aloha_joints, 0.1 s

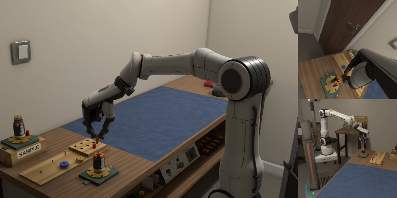R joints 55 -3 106 18 60 -78, 454 -359 173, 4 -2 -100, 98 -17 5, 0, tips 22 51 176, 23 79 178, 10 64 89, -15 61 80, -31 60 72. Torso joints 337. Base. Camera 380 789 703, -9 -94 -33, -100 8 3
[0.958, -0.048, 1.847, 0.320, 1.056, -1.354, 0.00, 0.022, 0.051, 0.176, 0.023, 0.079, 0.178, 0.010, 0.064, 0.089, -0.015, 0.061, 0.080, -0.031, 0.060, 0.072, 0.337, 0.000, 0.000, 0.000]

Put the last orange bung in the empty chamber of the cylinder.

[0.952, -0.047, 1.911, 0.359, 1.006, -1.373, 0.00, 0.022, 0.057, 0.174, 0.024, 0.074, 0.176, 0.009, 0.064, 0.089, -0.015, 0.061, 0.080, -0.030, 0.059, 0.073, 0.337, 0.000, 0.000, 0.000]
